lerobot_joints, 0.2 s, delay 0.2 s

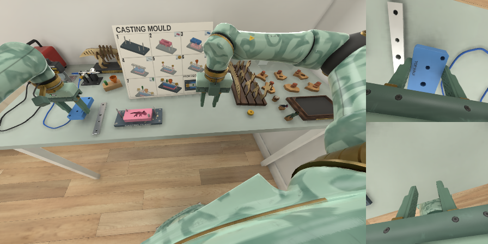R joints 108 61 -93 119 -123 109 -129, 462 -272 85, 0 0 -100, -47 -88 0, 36. L joints 98 20 -81 47 117 -111 41, 683 213 51, 1 0 -100, 37 93 0, 55. Torso joints 208. Base. Camera 193 -31 431, 53 -26 -81, -43 -90 0
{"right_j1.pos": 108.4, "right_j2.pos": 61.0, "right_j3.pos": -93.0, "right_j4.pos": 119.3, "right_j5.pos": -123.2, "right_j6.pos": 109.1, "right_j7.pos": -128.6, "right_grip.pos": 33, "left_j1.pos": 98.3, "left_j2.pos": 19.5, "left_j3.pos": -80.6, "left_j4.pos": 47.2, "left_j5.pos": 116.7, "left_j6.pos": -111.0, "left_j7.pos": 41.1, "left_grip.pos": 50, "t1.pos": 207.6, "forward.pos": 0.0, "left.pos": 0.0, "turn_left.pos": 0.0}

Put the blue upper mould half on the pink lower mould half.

{"right_j1.pos": 108.4, "right_j2.pos": 61.0, "right_j3.pos": -93.0, "right_j4.pos": 119.4, "right_j5.pos": -123.3, "right_j6.pos": 109.1, "right_j7.pos": -128.6, "right_grip.pos": 33, "left_j1.pos": 101.4, "left_j2.pos": 12.3, "left_j3.pos": -77.1, "left_j4.pos": 51.4, "left_j5.pos": 121.1, "left_j6.pos": -120.0, "left_j7.pos": 26.4, "left_grip.pos": 41, "t1.pos": 207.6, "forward.pos": 0.0, "left.pos": 0.0, "turn_left.pos": 0.0}
